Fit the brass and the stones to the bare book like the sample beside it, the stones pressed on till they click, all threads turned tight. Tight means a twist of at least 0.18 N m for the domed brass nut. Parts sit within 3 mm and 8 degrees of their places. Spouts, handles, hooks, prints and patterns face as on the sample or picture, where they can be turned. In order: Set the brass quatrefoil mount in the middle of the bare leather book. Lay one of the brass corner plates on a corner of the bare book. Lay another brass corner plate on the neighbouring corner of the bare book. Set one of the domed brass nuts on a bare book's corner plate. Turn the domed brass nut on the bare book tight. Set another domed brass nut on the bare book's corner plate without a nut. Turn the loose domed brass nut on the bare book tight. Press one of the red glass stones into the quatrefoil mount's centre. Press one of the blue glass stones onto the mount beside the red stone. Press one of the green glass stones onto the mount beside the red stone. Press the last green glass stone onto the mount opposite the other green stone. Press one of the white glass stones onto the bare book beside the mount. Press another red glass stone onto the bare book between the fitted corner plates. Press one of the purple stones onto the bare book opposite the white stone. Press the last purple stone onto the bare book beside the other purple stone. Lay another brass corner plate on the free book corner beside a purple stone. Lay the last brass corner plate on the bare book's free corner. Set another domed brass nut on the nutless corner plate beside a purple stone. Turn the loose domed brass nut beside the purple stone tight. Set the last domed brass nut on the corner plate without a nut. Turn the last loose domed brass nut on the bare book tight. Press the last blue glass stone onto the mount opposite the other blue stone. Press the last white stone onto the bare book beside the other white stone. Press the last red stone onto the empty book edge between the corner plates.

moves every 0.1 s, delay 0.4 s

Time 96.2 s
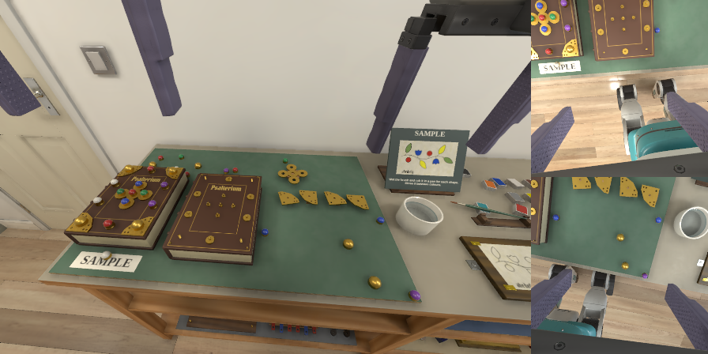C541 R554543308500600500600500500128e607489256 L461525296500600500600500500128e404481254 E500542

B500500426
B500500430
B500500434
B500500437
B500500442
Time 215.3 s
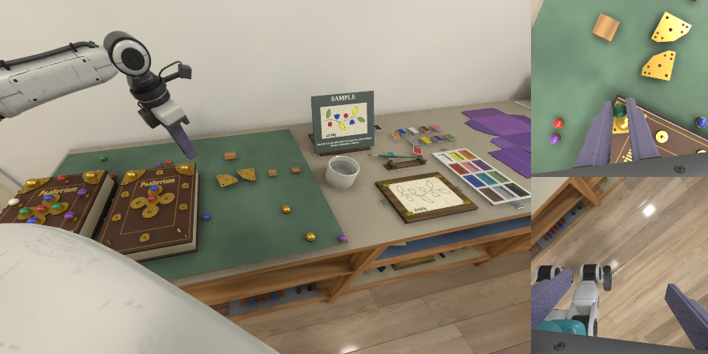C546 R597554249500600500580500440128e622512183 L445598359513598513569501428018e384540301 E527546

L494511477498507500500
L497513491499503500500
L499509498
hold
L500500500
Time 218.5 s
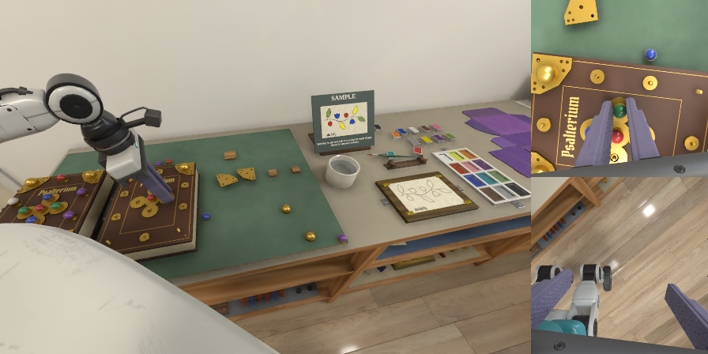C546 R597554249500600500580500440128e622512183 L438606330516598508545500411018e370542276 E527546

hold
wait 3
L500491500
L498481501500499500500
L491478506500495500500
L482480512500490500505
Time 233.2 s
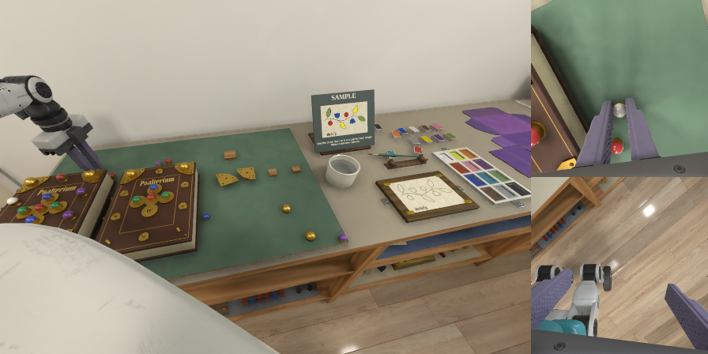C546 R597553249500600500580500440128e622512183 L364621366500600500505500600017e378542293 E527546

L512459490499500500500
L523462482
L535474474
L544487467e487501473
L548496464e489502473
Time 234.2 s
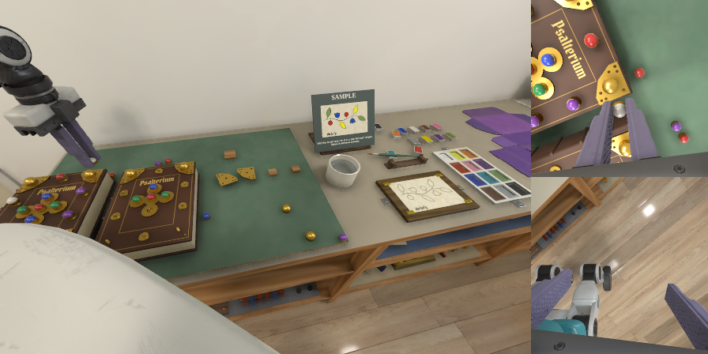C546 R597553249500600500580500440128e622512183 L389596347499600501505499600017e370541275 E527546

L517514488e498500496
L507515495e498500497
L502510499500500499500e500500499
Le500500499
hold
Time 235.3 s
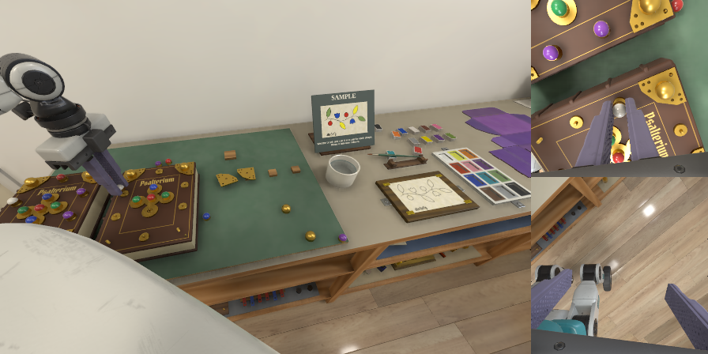C546 R597553249500600500580500440128e622512183 L408602333500600500506500600017e369541269 E527546

L500505500
hold
hold
hold
L500504500
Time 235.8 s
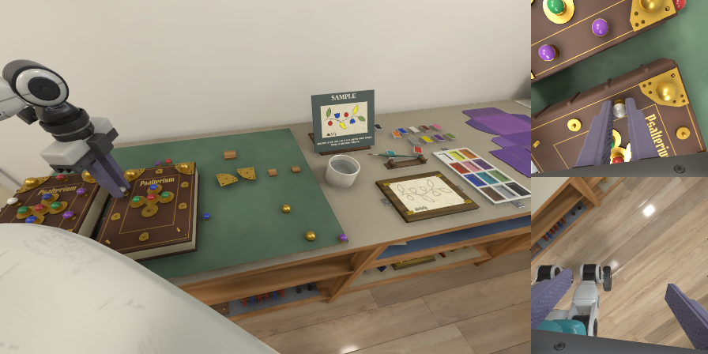C546 R597553249500600500580500440128e622512183 L408605333500600500506500600017e369541269 E527546

L500508500
L500509500
L500508499
L500503499
L500498499
L500497499
hold
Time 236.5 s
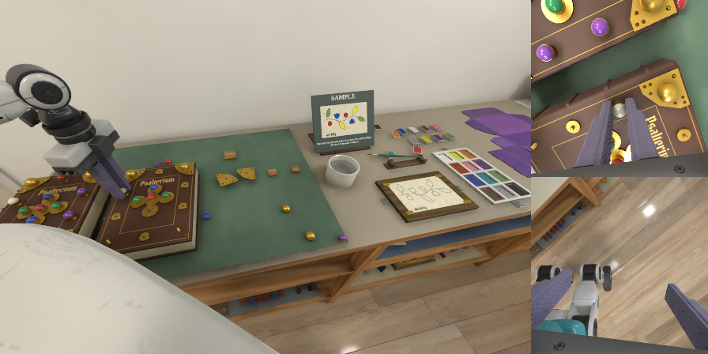C545 R597553249500600500580500440128e622512184 L408606334500600500506500600018e368541270 E527546

hold
L500499499500500500500
hold
hold
hold
L500500500
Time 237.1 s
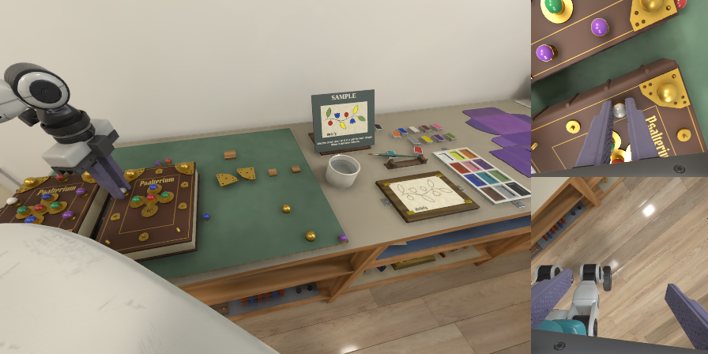C546 R597553249500600500580500440128e622512183 L408606333500600500506500600017e369541269 E527546

hold
hold
hold
L500500500500500500511
hold
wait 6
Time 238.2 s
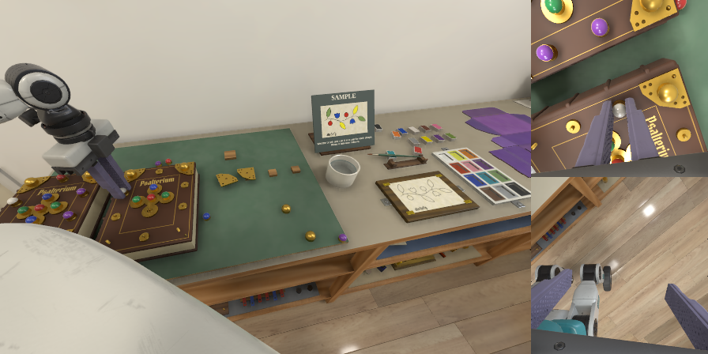C546 R597553249500600500580500440128e622512183 L408606333500600500506500600017e368541269 E527546

L500492499
L501483501
L502480507499499500500
L503482516499497500505
L505489531500495500500
L508496545500493500500
L510500553500491500500
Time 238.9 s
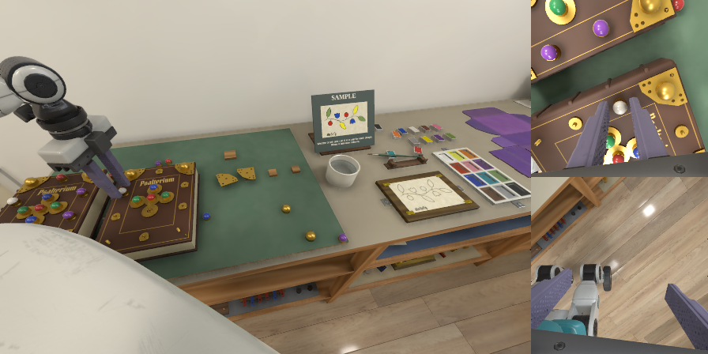C546 R597553249500600500580500440128e622512183 L408602333500600500506500600028e369541269 E527546

L511502556501491501500
L510506557501491501500
L509512555501491500500
L508524544501492500500
L505534532501494501500e519503522
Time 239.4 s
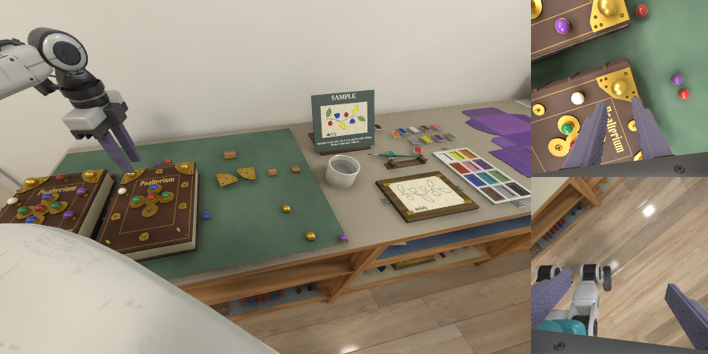C546 R597553249500600500580500440128e622512183 L412597352501600499495501600033e375540288 E527546

L502531518e511503510
L500520508
L499511502
hold
L500500500501500500500
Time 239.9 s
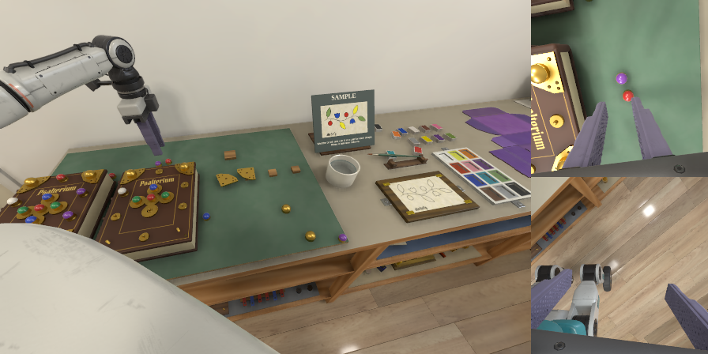C546 R597553249500600500580500440128e622512183 L416609378500600498480502598033e391543309 E527546

hold
L500500500
L500501500
L500507500
L500513501
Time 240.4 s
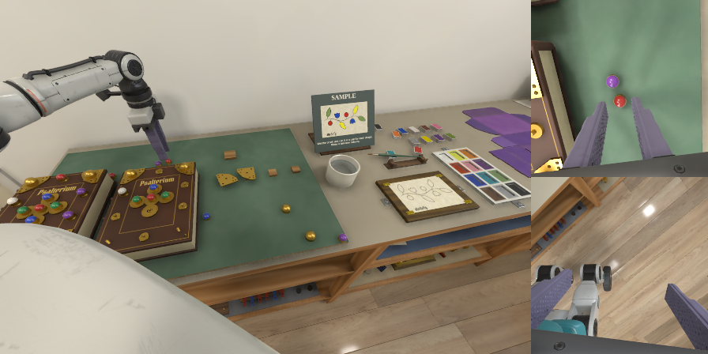C546 R597553249500600500580500440128e622512183 L416612380500600499480501598033e391543309 E527546

L500516501
L500516500
L500512500501500500500
L500508500
L500504500
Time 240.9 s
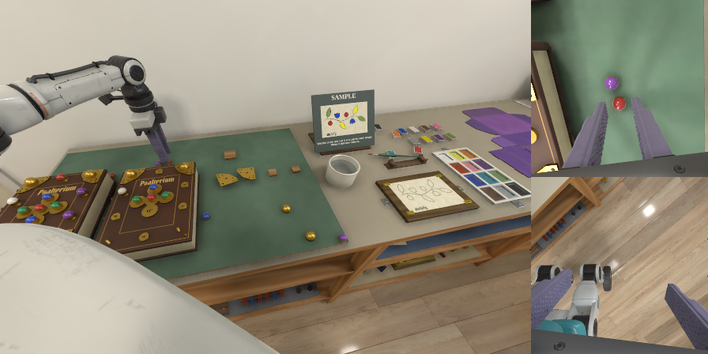C546 R597553249500600500580500440128e622512183 L416617380500600499480501598033e391545309 E527546

hold
hold
L500500500500500500466
hold
hold
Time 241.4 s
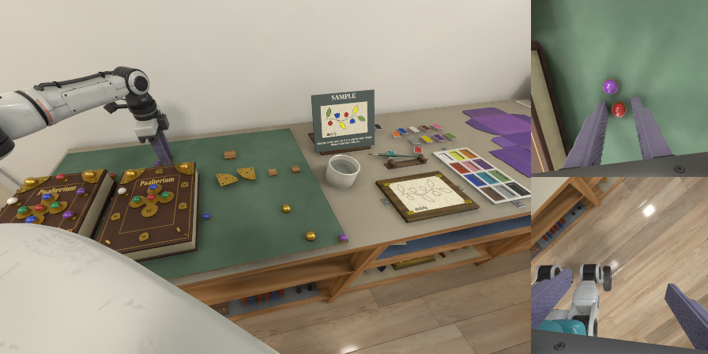C546 R597553249500600500580500440128e622512183 L417621380500600500480500598033e391546309 E527546

hold
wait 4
L500491499
L501480496
L504468485
L507461473
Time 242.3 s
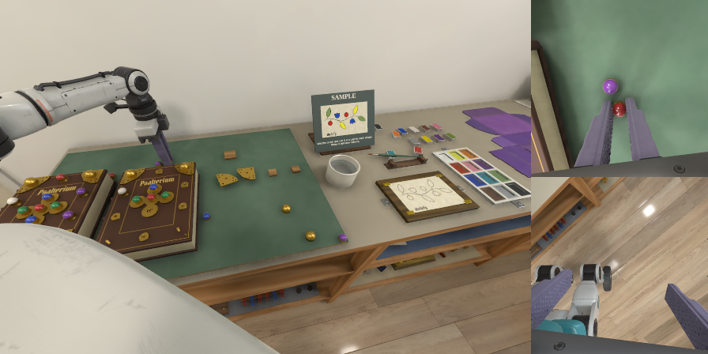C546 R597553249500600500580500440128e622512183 L417621380500600500480500598018e391546309 E527546

L510462461
L512469454
L511483457
L508496465
L505505479
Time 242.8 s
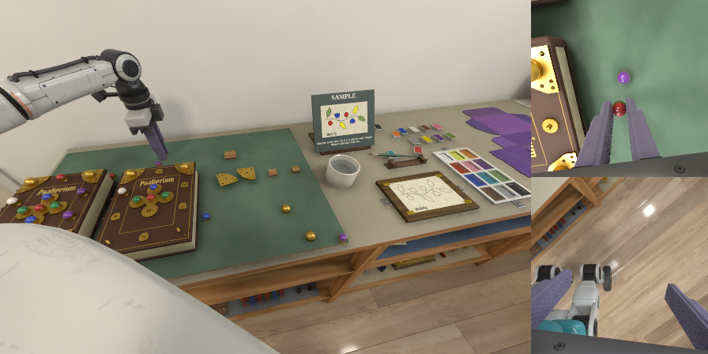C546 R597553249500600500580500440128e622512183 L419606371500600501480499598018e384542302 E527546

L503508492
L501506498
L500502499499500500500
hold
hold
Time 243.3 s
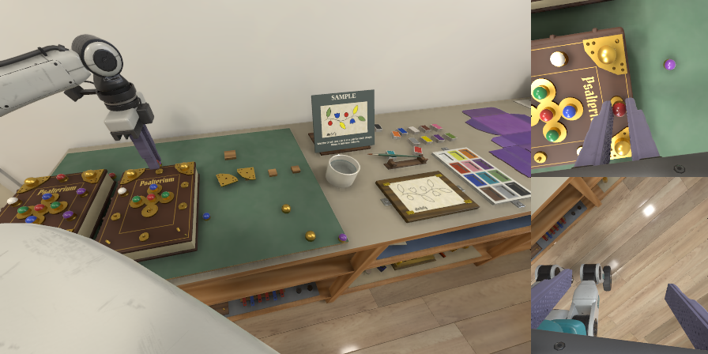C546 R597553249500600500580500440128e622512183 L423601354500600501480499598018e378541294 E527546

L500502501
L500503501
L500504501
L500505501
L500505500
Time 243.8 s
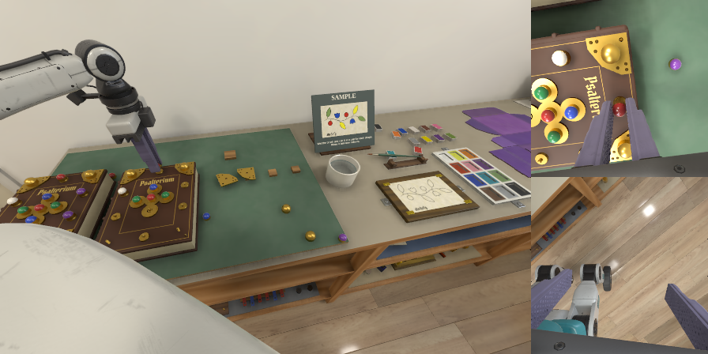C546 R597553249500600500580500440128e622512183 L423602353500600500479500598018e378541294 E527546

L500505500
hold
hold
hold
L500504500
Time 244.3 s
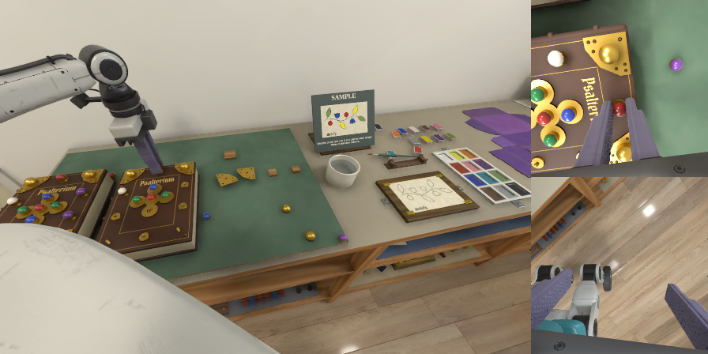C546 R597553249500600500580500440128e622512183 L423605354500600500480500598018e378541294 E527546

L500508500
L500509500
L500508500
L500503501
L500499500500500500500
L500498500
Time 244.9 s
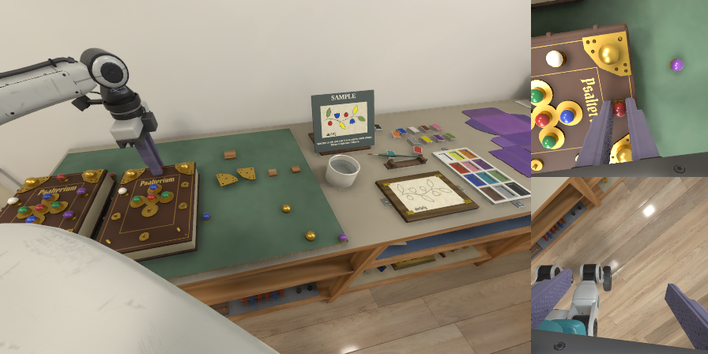C545 R597553249500600500580500440128e622512184 L423606354500600500479500598018e378541294 E527546

hold
hold
L500500500
hold
hold
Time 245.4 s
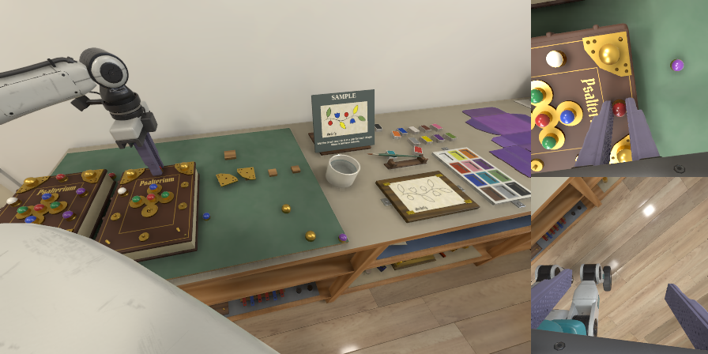C546 R597553249500600500580500440128e622512183 L423606354500600500479500598018e378541294 E527546

hold
L500500500500500500510
hold
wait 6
L500490500
L500481501
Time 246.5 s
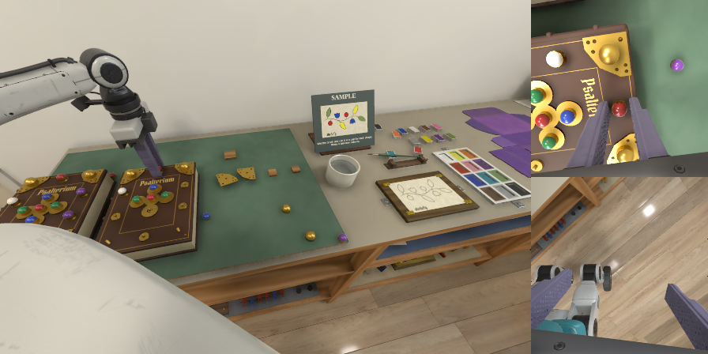C546 R597553249500600500580500440128e622512183 L423606354500600500479500598028e378541294 E527546

L497480506
L491484514500500500505
L482493530
L474504543
L473521544
L476534537
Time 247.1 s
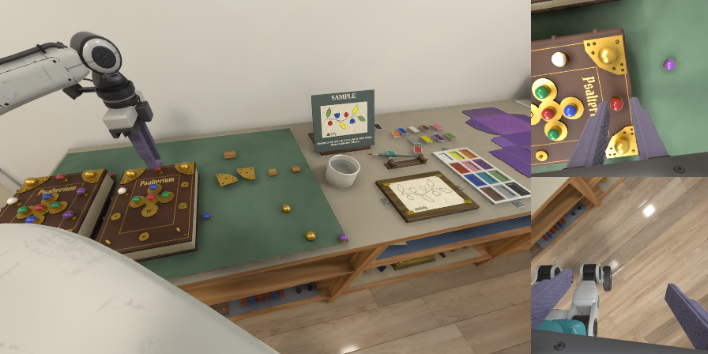C546 R597553249500600500580500440128e622512183 L421598357500600500479500598028e379541295 E527546

L485534523
L493527510
L497515502
hold
L500500500
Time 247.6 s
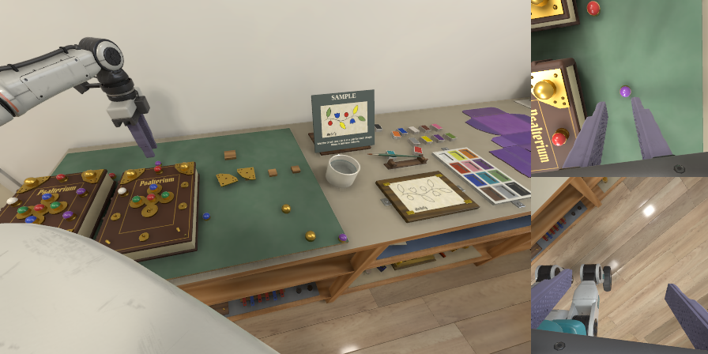C546 R597553249500600500580500440128e622512183 L410609376501600499479501598033e387544305 E527546

hold
L500501501
L501506500
L501513499
L501516499
L500516500
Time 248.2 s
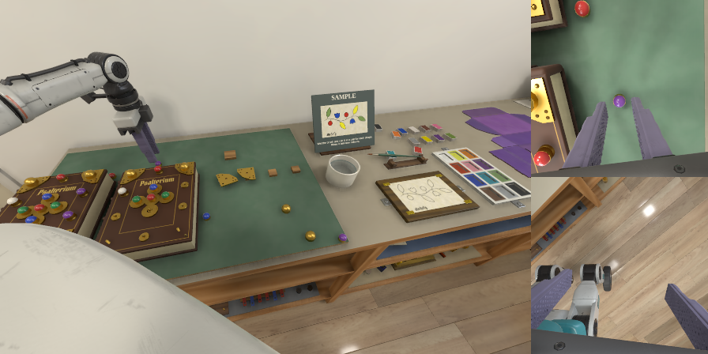C546 R597553249500600500580500440128e622512183 L409613377500600500479500598033e387544305 E527546

L500512500
L500508500
hold
L500501500
L500500500500500500466
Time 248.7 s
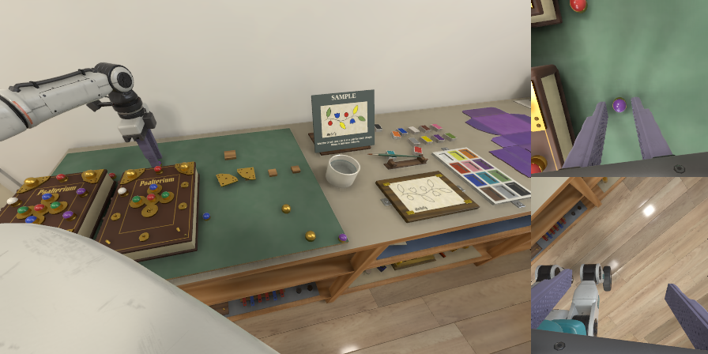C546 R597553249500600500580500440128e622512183 L409619377500600500479500598033e387546305 E527546

hold
hold
hold
hold
hold
hold
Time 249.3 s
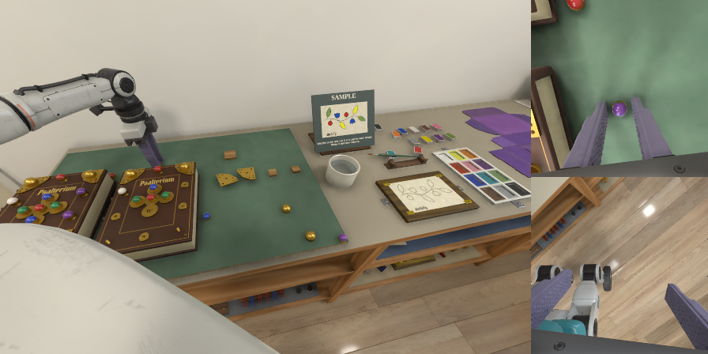C546 R597553249500600500580500440128e622512183 L409621376500600500479500598033e387546305 E527546

hold
L500491500
L501480499
L507467493
L514460486
L523459476
L532465468
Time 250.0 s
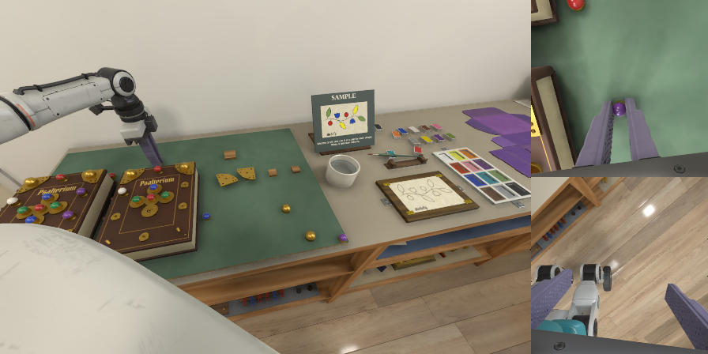C546 R597553249500600500580500440128e622512183 L409618376500600500479500598017e387545305 E527546

L539478461
L542490458
L544497457
L543501457
L536505464
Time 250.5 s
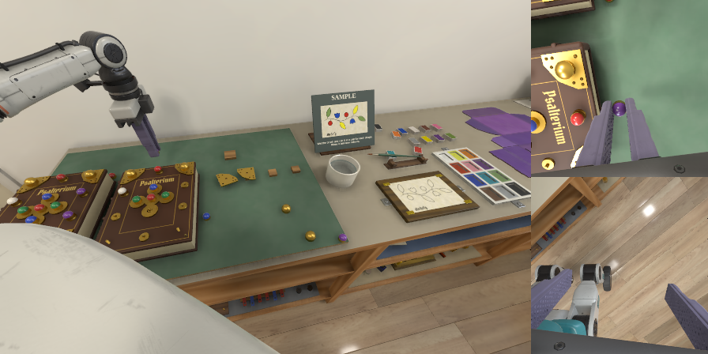C546 R597553249500600500580500440128e622512183 L421599365500600501479499598017e383542300 E527546

L527508473
L516512485
L507513494
L502508498
Re500500499 Le499496499
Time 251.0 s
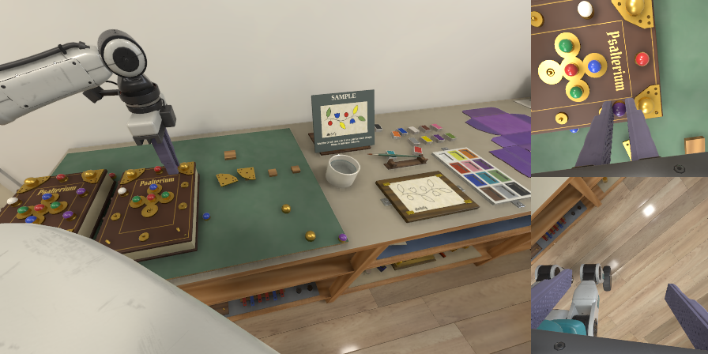C546 R597553249500600500580500440128e622512183 L442598344499600501479499598017e383542300 E527546

L500501500
hold
L500500500500501500500
hold
hold
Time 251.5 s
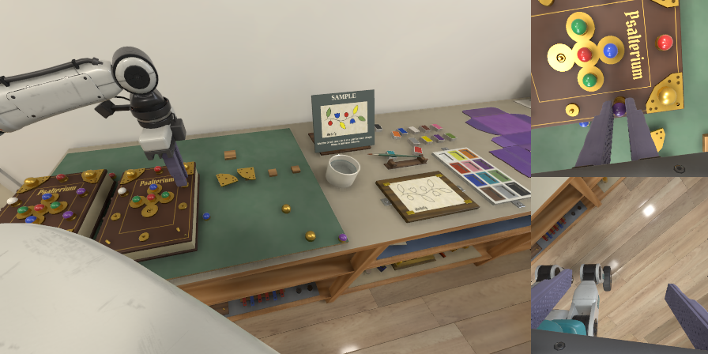C546 R597553249500600500580500440128e622512183 L445602340500600500479500598017e383542300 E527546

L500502501
L500504501
L500505501
L500505500
L500505500
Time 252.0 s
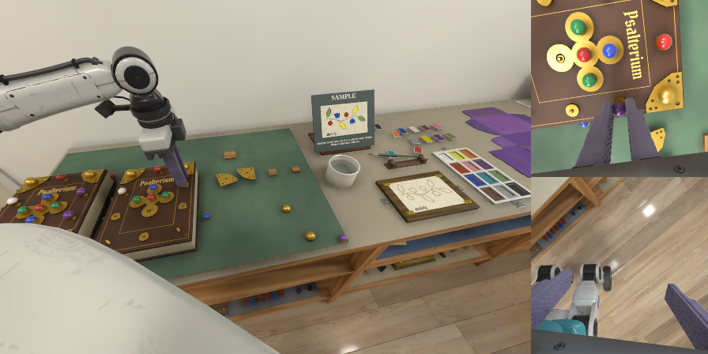C546 R597553249500600500580500440128e622512183 L445602341500600500480500598017e383542300 E527546

L500505500
hold
hold
hold
L500505500
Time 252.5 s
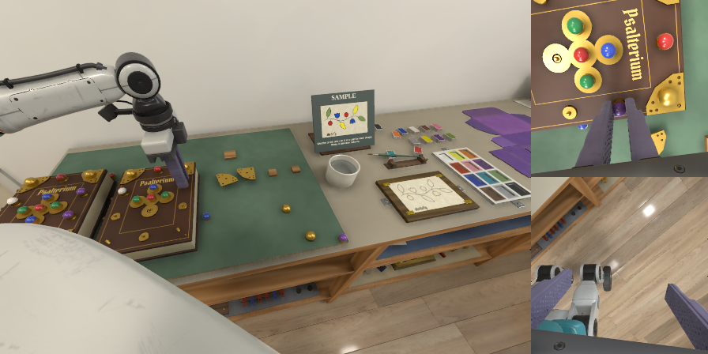C546 R597553249500600500580500440128e622512183 L446605341500600500480500598017e383542300 E527546

L500508500
L500509500
hold
L500503500
L500499500
L500498500
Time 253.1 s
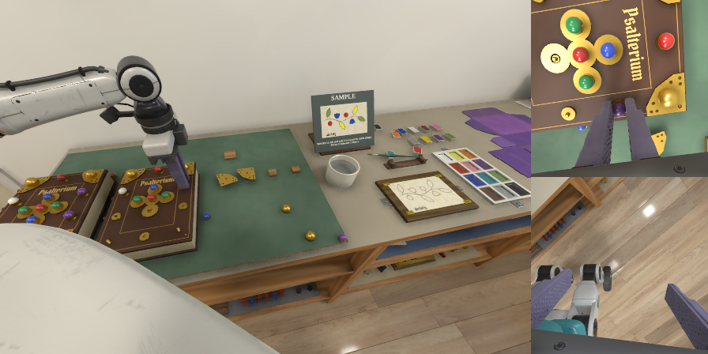C545 R597553249500600500580500440128e622512184 L445606341500600501480499598017e383542300 E527546

hold
hold
hold
L500500500
hold
hold
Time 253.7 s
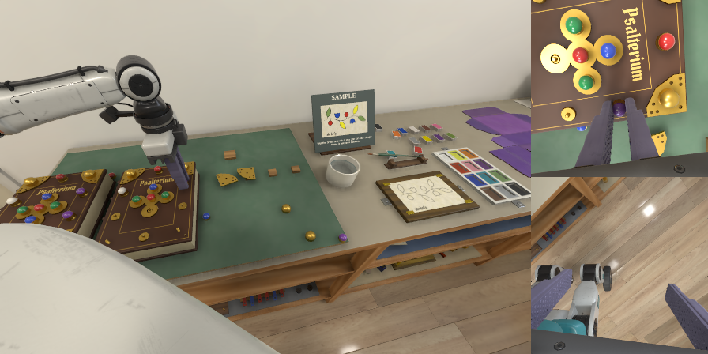C546 R597553249500600500580500440128e622512183 L445606341500600500480500598017e383542300 E527546

hold
L500500500500500500511
hold
hold
hold
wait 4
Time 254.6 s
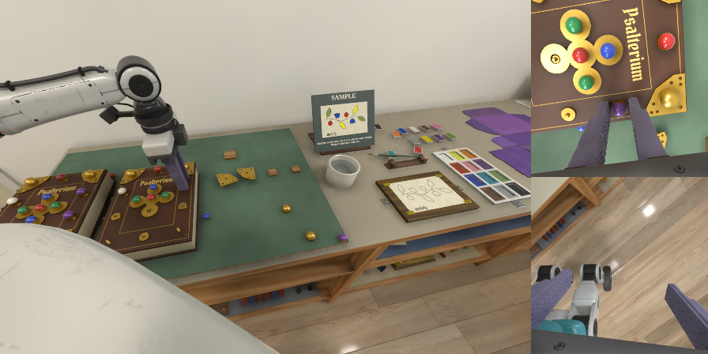C546 R597553249500600500580500440128e622512183 L445606341500600500480500598028e383542300 E527546

L500491500
L502483499
L509481497500502500500
L519483494500504500505
L535489490500507500500
L548496486500510500500
L555500483500512500500
L556501483500513500500
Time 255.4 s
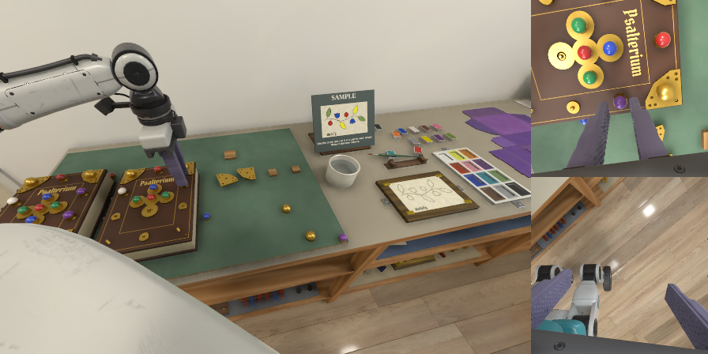C546 R597553249500600500580500440128e622512183 L448599340500600500482500598028e385542303 E527546

L545500486500510500500e534496525
Re500501500 L531500490499507499500e523476514
L524500492499505499500e517461507
L523499493500505499500e518462505
L527499493500506499500e524468506
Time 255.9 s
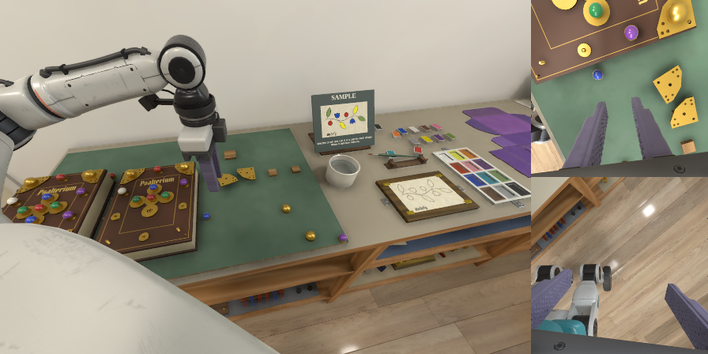C546 R597553249500600500580500440128e622512183 L475597332500600500503500600033e404542319 E527546

L540500488500508499500e539473510
L553500484500511500500e553480513
L559500482500513500500
L560500482500513499500
L559500482500513499500
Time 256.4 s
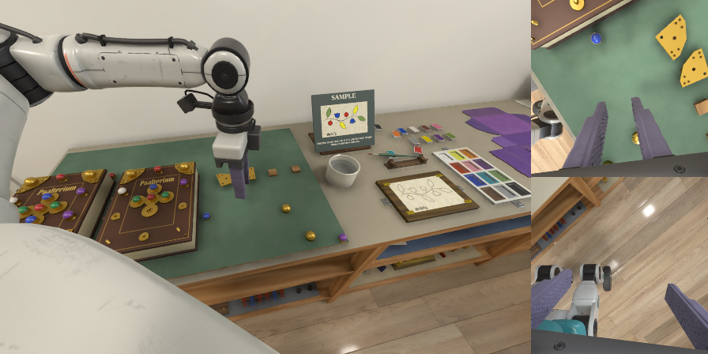C546 R597553249500600500580500440128e622512183 L490597328500600500514500599033e419524324 E527546

L559501482500513499500e559499498
L559504482500513499500
L556510483500512499500
L546524486500510499500
L533534490500508499500
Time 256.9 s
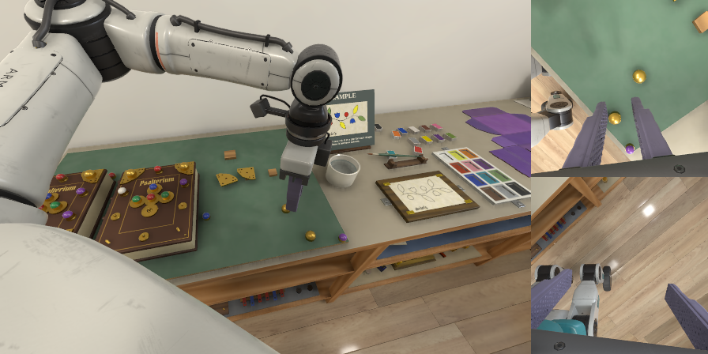C546 R597553249500600500580500440128e622512183 L519597319499600500535500594033e446521328 E527546

L518532495
L507522499500501498500
L501511501
hold
hold
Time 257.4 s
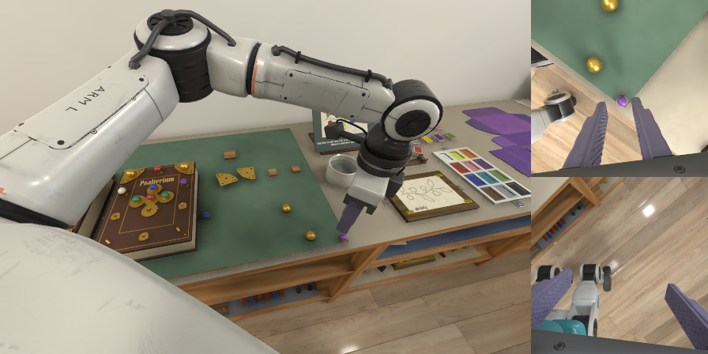C546 R597553249500600500580500440128e622512183 L547608310499600500554501584033e475529323 E527546

hold
L499506499e503499499
L499513499500501501500
L499516499
L499516500
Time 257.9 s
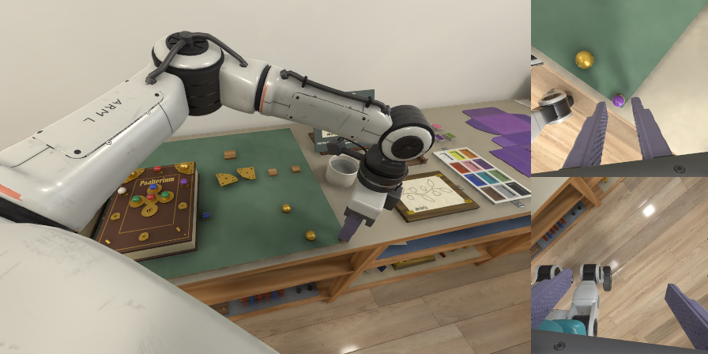C546 R597553249500600500580500440128e622512183 L548612310500600500554500584033e475531324 E527546

L500512500
L500508500
L500504500
hold
hold
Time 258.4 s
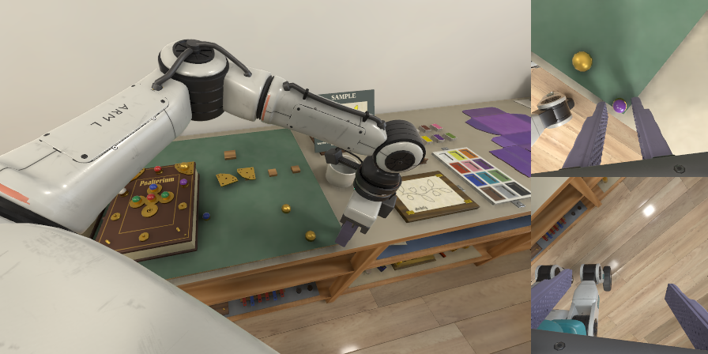C546 R597553249500600500580500440128e622512183 L547619310499600500555501583033e476534323 E527546

L500500500500500500466
hold
hold
hold
hold
hold
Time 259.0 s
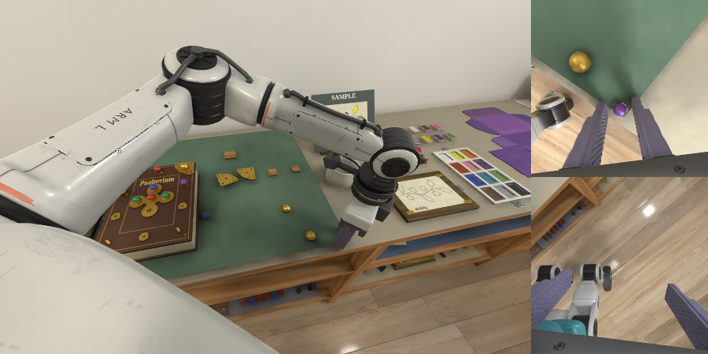C546 R597553249500600500580500440128e622512183 L548621310500600500555500583025e476534323 E527546

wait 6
L490489501
L478477502
L464467505
L453462506500500500500e452474509
L445464507e445475506
L441470508
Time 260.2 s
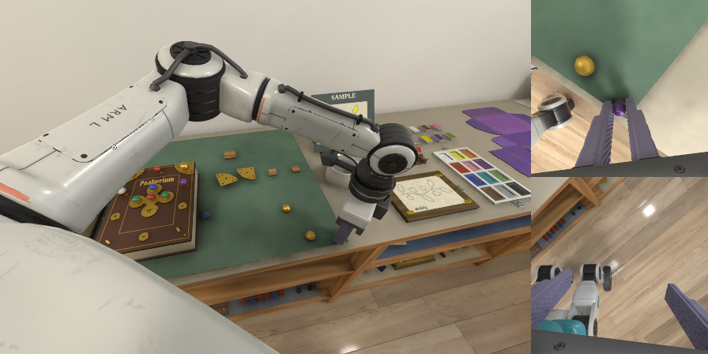C546 R597553249500600500580500440128e622512183 L543616310500600500555500583018e471531325 E527546

L437482508
L434493509
L433499510
L433501509e431508482
L432501509e432510474
